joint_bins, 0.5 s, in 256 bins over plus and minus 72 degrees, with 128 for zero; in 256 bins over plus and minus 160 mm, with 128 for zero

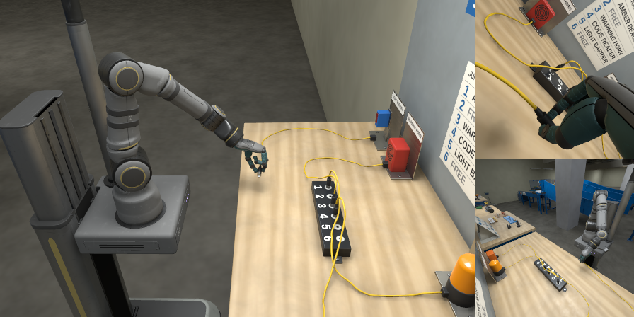R joints -23 -1 14 137 104 -39 -74, 412 131 84, 17 -15 -97, 97 -16 20, 3, tips 13 29 104, 13 51 105, 6 37 55. Torso joints 524. Base. Camera 416 -850 773, -6 83 -55, 100 4 -4

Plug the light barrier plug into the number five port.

136 117 122 139 104 135 176 0 128 128 128 128 128 128 128 128 128 128 128 128 128
